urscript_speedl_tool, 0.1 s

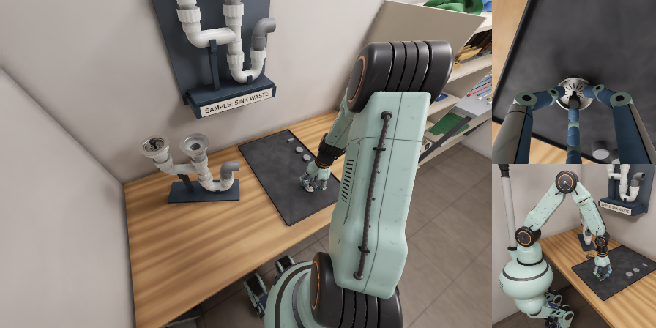R 301 677 431, 0 100 -1, -52 1 86, 33, tips 0 -24 147, 21 12 146, -22 12 147. Base. Camera 708, 0 78 63, 100 0 0

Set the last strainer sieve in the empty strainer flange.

speedl(in_tool([-0.004, 0.005, 0.003, 0.00, 0.00, 0.00]), a=5)
rq_move(197)
set_thumb([0.000, 0.000, 0.000])
set_index([0.000, 0.000, 0.000])
set_middle([0.000, 0.000, 0.000])
set_base([0.000, 0.000, 0.00])
